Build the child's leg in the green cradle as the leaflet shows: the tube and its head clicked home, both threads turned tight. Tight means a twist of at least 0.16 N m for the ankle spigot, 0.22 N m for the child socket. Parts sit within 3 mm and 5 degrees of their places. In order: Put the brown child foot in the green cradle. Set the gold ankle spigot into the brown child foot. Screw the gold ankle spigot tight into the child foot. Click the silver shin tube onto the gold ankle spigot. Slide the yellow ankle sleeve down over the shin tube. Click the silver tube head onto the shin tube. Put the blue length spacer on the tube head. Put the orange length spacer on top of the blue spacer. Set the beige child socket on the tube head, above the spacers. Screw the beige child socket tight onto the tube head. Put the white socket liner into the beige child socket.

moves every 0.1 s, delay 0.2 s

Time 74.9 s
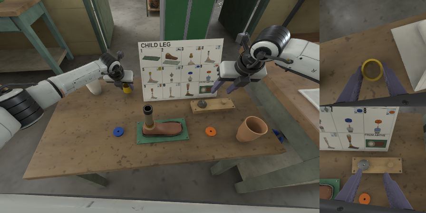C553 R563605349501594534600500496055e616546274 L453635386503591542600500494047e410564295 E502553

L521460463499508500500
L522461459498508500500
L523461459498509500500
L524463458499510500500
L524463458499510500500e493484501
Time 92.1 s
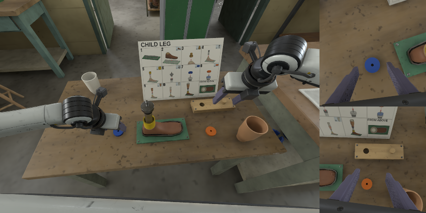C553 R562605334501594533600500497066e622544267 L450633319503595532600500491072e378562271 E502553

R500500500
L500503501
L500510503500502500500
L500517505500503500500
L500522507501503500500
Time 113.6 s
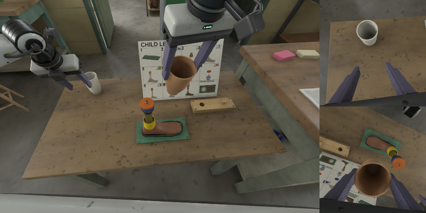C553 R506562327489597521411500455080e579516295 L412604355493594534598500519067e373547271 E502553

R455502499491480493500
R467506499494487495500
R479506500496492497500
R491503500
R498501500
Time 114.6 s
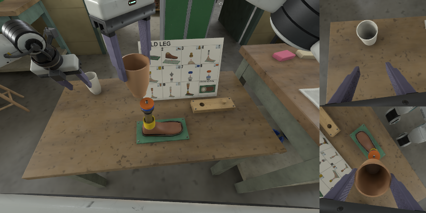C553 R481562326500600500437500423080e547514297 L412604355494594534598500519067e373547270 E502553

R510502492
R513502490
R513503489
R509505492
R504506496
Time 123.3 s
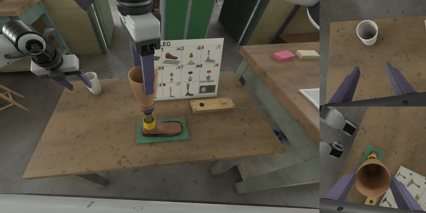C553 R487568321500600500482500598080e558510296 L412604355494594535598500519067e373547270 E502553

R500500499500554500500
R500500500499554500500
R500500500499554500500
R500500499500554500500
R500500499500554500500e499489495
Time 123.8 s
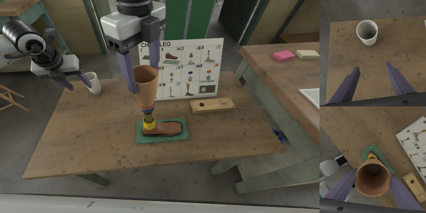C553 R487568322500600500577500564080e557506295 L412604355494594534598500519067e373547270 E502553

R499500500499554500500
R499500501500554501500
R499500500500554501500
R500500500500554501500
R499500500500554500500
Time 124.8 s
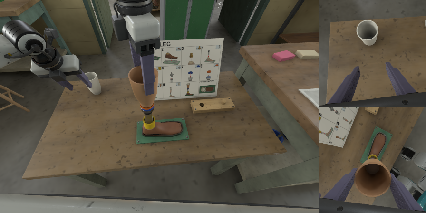C553 R487568321500600500520499402080e554494288 L412604355494594534598500519067e373547270 E502553

R500500500500502500500
hold
hold
hold
hold
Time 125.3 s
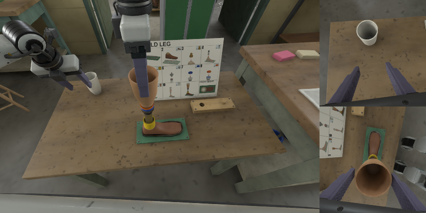C553 R487568321500600500510500400092e554493288 L412604355494594535598500519067e373547270 E502553

R500500500500478500500
R500500500500455500500
R501500501500448500500
R501500501500448501500
R500500500500448501500
R500500499500448500500
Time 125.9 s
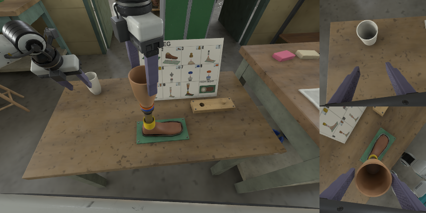C553 R487568321500600500567500426092e556498291 L412604355494594534598500519067e373547270 E502553

R499500500500448500500
R500500500500448500500
R500501500500448500500
R500500500500448500500e501507503
R500500500500448500500
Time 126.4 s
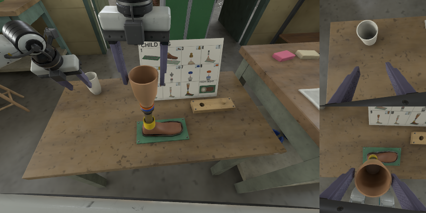C553 R487568321500600500599500517092e557504294 L412604355494594534598500519067e373547270 E502553

R500500500500448500500
R500501500500449501500
R500500500500449501500
R500500500500448500500
R500500500500448500500
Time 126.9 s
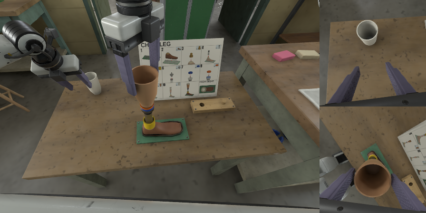C553 R487568321500600500539500592092e558509296 L412604355494594534598500519067e373547270 E502553

R500500500500448500500
R501500500501448500500
R500500500500448500500
R500500500500448500500e499503501
R500500500500448500500
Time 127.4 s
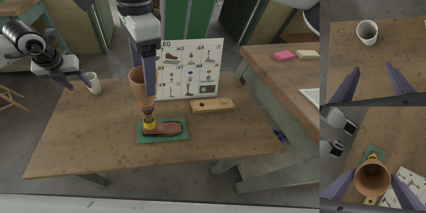C553 R487568321500600500435500576092e557513298 L412604355494594535598500519067e373547270 E502553

R500500500500448500500
R500500500500448500500
R500500500500448500500
R500500500500448500500
R499500500500452500486
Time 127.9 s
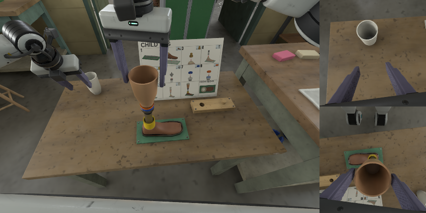C553 R487568321500600500400500496092e557516298 L412604355494594534598500519067e373547270 E502553

R500501500500471500500
hold
R500500500500501500500
R500500500500507500500
R500500500500525500494
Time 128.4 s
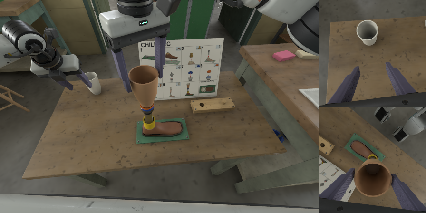C553 R487568321500600500417500444081e557517299 L412604355494594535598500519067e373547270 E502553

R500500500500544500500
R500500500500551500500
R500500500500552500500
R500500500500553500500
R500500500500553500500e499491498
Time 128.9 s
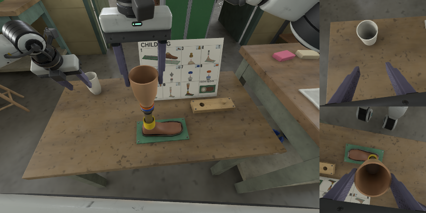C553 R487568321500600500400500508081e557515298 L412604355494594534598500519067e373547270 E502553

R500500500500553500500
R500500500500553500500
R500500500500553500500
R500500500500553500500
R500500500500553500500
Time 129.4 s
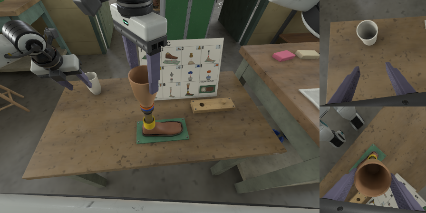C553 R487568321500600500454500589081e557511297 L412604355494594534598500519067e373547270 E502553

R500500500500553500500
R500500500500552500500
R500500500500552500500e499489496
R499500500500553500500
R499500500500553500500
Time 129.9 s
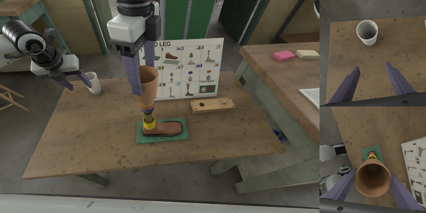C553 R487568321500600500552500586081e558507295 L412604355494594534598500519067e373547270 E502553

R500500500500553500500
R500500500500553500500
R500500500500553500500
R500500500500552500500
R500500500500552500500
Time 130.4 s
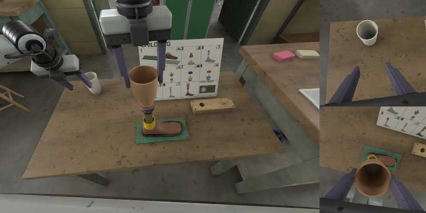C553 R487568321500600500600500490081e557502293 L412604355494594534598500519067e373547270 E502553

R500500500500553500500e497487493
R500500501500553500500
R500500501500553500500
R500500500500553500500
R500500500500549500511
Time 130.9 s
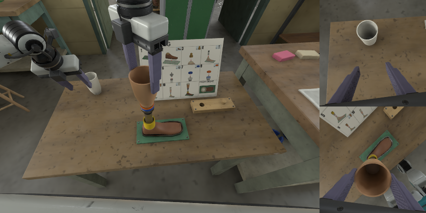C553 R487568321500600500553500415081e555496290 L412604355494594535598500519067e373547271 E502553

R500500500500530500500
R500499500500511500500
hold
hold
R500500500
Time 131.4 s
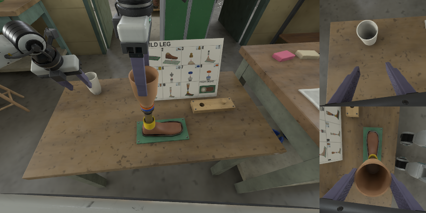C553 R487568321500600500497500400092e554493288 L412605355494594534598500519067e373547270 E502553

hold
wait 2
R500500500500477500500
R500500500500455500500
R500500500500448500500
R500500500501447500500
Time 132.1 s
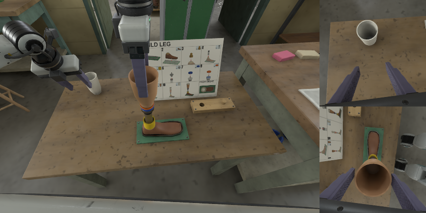C553 R487568321500600499531499405092e555495289 L412605355494594535598500519067e373547270 E502553

R500500500501446500500
R500501500500447500500
R500501501500447500500
R500500500500447500500
R500500500500447500500e501507503
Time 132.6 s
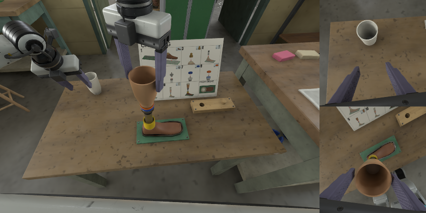C553 R487568321500600500595500468092e557502293 L412605355494594535598500519067e373547270 E502553

R500500500500447500500
R500500500500447500500
R500500500500447500500
R500500500500447500500
R500500500500447500500
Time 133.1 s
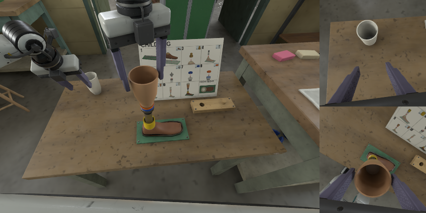C553 R487568321500600500570500572092e557507295 L412604355494594534598500519067e373547270 E502553

R500500500500446500500
R500500500500446500500
R500500500500447500500
R500501500500447500500
R500500500500447500500
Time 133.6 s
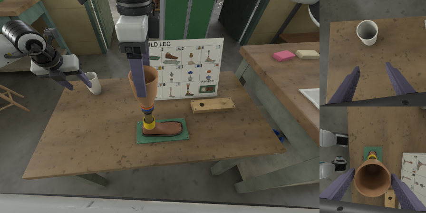C553 R487568321500600500484500599092e557512297 L412604355494594535598500519067e373547270 E502553

R500500500500447500500
R500500500500447500500
R500500500500447500500
R500500500500447500500e499502501
R500500500500447500500
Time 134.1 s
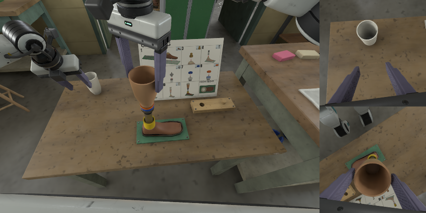C553 R487568321500600500407499538092e557516298 L412604355494594534598500519067e373547270 E502553

R500500500500447500500
R500501500500450500485
R500500500500470500500
hold
R500500500500501499500
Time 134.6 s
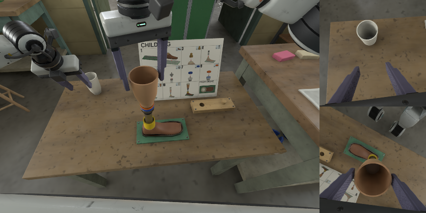C553 R487568321499600500416499446092e557518299 L412605355494594534598500519067e373547270 E502553

R500500500500507499500
R500500500500525500500
R500500500500544500500
R500500500500551500494
R500500500500552500500
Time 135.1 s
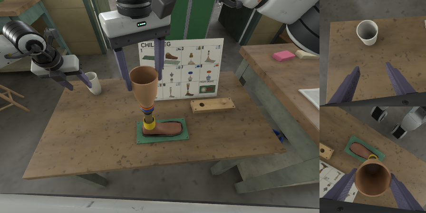C553 R487568321500600500402500478081e557517299 L412605355494594534598500519067e373547270 E502553

R500500500500553500500
R500500500500553500500
R500500500500553500500
R500500500500553500500
R500500500500553500500e500490497
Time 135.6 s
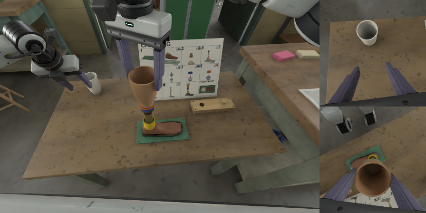C553 R487568321500600500430500571081e557514298 L412605355494594534598500519067e373547270 E502553

R500500500500553500500
R500500500500553500500
R500500500500552500500
R500500500500552500500
R499500500500553500500
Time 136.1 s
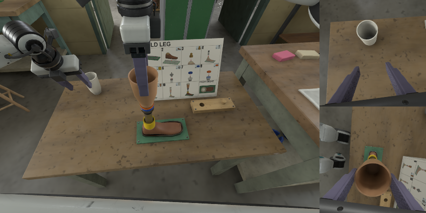C553 R487568321500600500524500597081e558509296 L412604355494594534598500519067e373547270 E502553

R499500500500553500500
R500500500500553500500
R500500500500553500500
R500500500500553500500e498488494
R500500500500553500500
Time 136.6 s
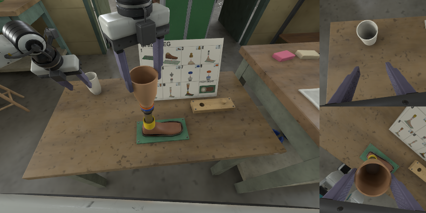C553 R487568321500600500595500530081e557505294 L412604355494594535598500519067e373547270 E502553

R500500500500552500500
R500500500500552500500
R500500501500553500500
R500500501500553500500
R500500500500553500500
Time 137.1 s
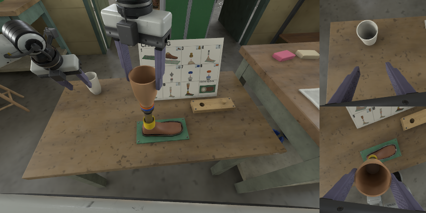C553 R487568321500600500582500443081e556499291 L412604355494594535598500519067e373547270 E502553

R500500500500553500500
R500500500500549500511
R500500500500531500500
R500500500500511500500
hold
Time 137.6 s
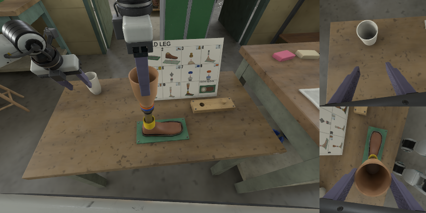C553 R487568321500600500498500400089e554494288 L412604355494594535598500519067e373547270 E502553

hold
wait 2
R500500500500477500500
R500500500500454500500
R501500500500447500500
R501500500500447500500
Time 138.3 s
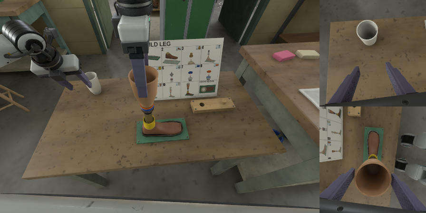C553 R487568321500600500521500402092e555496290 L412604355494594535598500519067e373547271 E502553

R500500500500447500500e502508505
R500501500500447500500
R500500500500447500500
R500500500500447500500
R500500500500446501500
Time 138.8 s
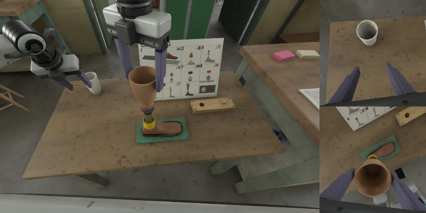C553 R487568321500600500595499467092e556502293 L412604355494594535598500519067e373547270 E502553

R500500500500446501500
R500501500500447500500
R500500500501447500500
R500500500500447500500
R500500500500447500500
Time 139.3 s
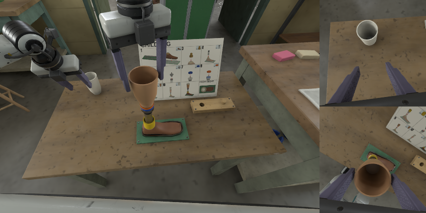C553 R487568321500600500576500564092e557508296 L412604355494594534598500519067e373547270 E502553

R499500500500447500500
R500500500500447500500
R500500500500446500500e500506502
R500500500500446500500
R500501500500447500500
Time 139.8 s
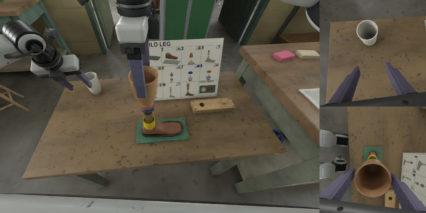C553 R487568321500600500484500599092e557512297 L412604355494594534598500519067e373547270 E502553

R500501500500447500500
R500500500500447500500
R500500500500447500500
R500500500500446500500
R500500500500446500500
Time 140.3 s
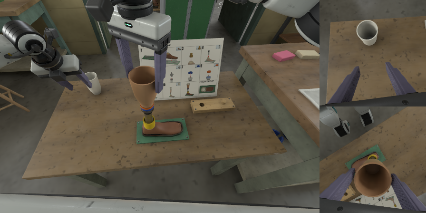C553 R487568321500600500404500528092e557516298 L412604355494594535598500519067e373547270 E502553

R500500500500447500500
R500500500500451500484
R500500500500470500500
hold
R500500500500501500500
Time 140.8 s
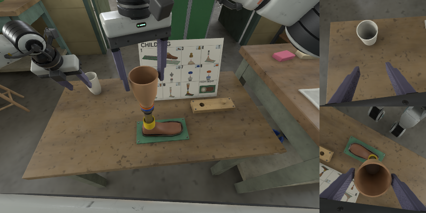C553 R487568321500600500417500444092e557519299 L412604355494594534598500519067e373547270 E502553

R500500500500507500500
R500500500500524500492
R500500500500541500500e501492498
R500500500500549500500
R500500500500550500500
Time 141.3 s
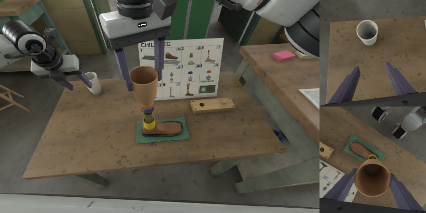C553 R487568321500600500406500466080e557517299 L412604355494594534598500519067e373547270 E502553

R500500500500550500500
R500500500500550500500
R500500500500550500500
R500500500500550500500
R500500500500550500500
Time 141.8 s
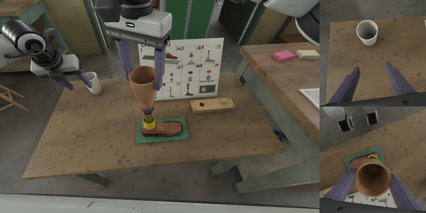C553 R487568321500600500418500558080e557514298 L412604355494594535598500519067e373547270 E502553

R500500500499550500500
R500500500499550500500
R500500500500550500500
R500500500500550500500
R500500500499550500500
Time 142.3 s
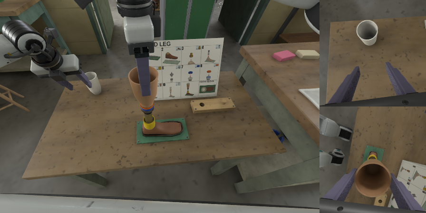C553 R487568321500600501511499599080e558511297 L412604355494594535598500519067e373547270 E502553

R500500500499549500500e499489496
R500500499500549500500
R500500499500550500500
R500500500499550500500
R500500500499550500500
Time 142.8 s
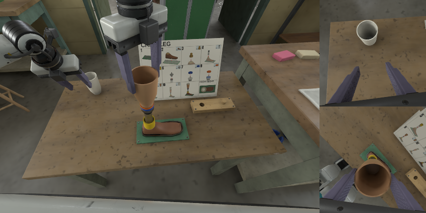C553 R487569321500600501582499557080e557505295 L412604355494594535598500519067e373547271 E502553

R500500500500550500500
R500500500500550500500
R500500500500550500500
R500500500500550500500
R500500500500551500500
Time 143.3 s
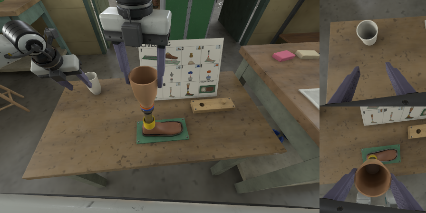C553 R487569321500600500594500465080e556501292 L412604355494594534598500519067e373547270 E502553

R500500500500548500500
R500500500500544500500
R500500500500539500500
R500500501500535500500
R500500501500530500490
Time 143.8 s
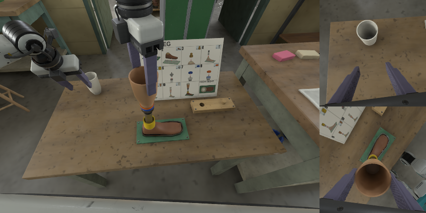C553 R487569321500600500533500406082e555497290 L412604355494594534598500519067e373547270 E502553

R500500500500525500490
R500500500500516500500
hold
hold
hold
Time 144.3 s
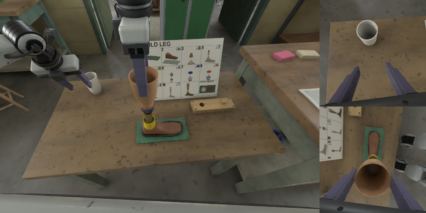C553 R487569321500600500500500400081e554495289 L412604355494594534598500519067e373547270 E502553

hold
hold
R500500500500500500519
hold
hold
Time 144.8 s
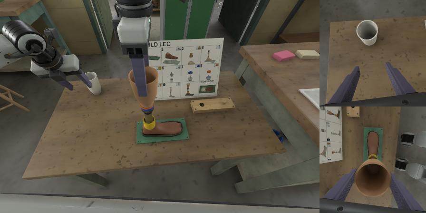C553 R487569321500600500499500400100e554495289 L412604355494594534598500519067e373547270 E502553

hold
R500494500 L499501505500500500533
R500485500 L497502514
R502478500501499501500 L495503526
R505474500502498501500 L492504537501501501500
R516480501506494502500 L491505544
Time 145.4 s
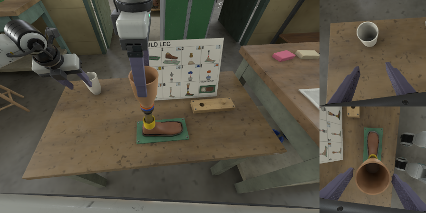C553 R487564321500600500500500400100e555492287 L411605359494594534598500519067e376548274 E502553

R530493501511487504500 L491506545502501501500
R543503501515479503500e561490483 L492504537
R551508500518472499500 L494502526
R554510499517467494500 L496501515
R554513498513465489500 L499500507
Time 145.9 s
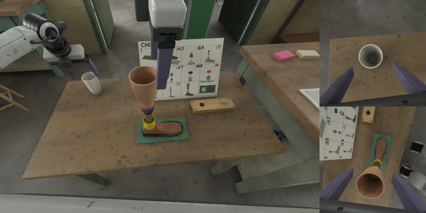C553 R503559322493598519525520405100e580487279 L407608380493593535598500517100e388549286 E502553

R553514498511465485500 L500500502
R553514498510465483500
R554514498508466482500e542518476
R556515497505467481500e540520473
R555515496500470483500e535523473
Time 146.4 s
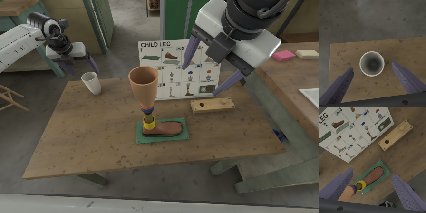C553 R536567321496592540586523455100e608496267 L406608383493593536598500518100e389549287 E502553

R551515495494475486500e529523477
R541513495492482490500e520518483
R528509496494489494500
R515505498496495497500
R506502499
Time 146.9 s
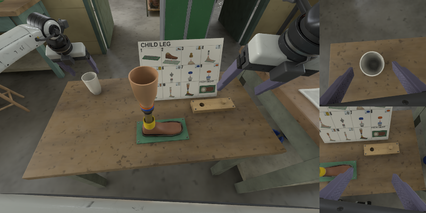C553 R559574319500594533600502493100e623507255 L406608383493593536598500518100e389549287 E502553

hold
R500500500500500499500
hold
hold
L499506503500499500500
